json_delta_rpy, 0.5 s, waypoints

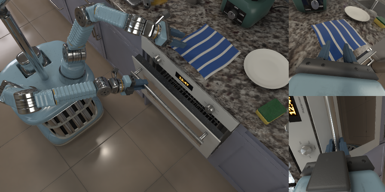R 520 338 711, 34 85 -41, 0 -43 -90, 22. L 570 504 968, 54 70 -47, 79 -61 1, 43. Camera 1004 -87 1851, -34 30 -89, 65 76 0

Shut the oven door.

{"right": {"position": {"x": -0.4, "y": 59.7, "z": 18.6}, "rotation": {"roll": -2.5, "pitch": -0.2, "yaw": 0.0}, "grip": 0.00}, "left": {"position": {"x": 0.4, "y": 2.0, "z": 0.3}, "rotation": {"roll": 0.5, "pitch": 0.8, "yaw": -0.5}}}
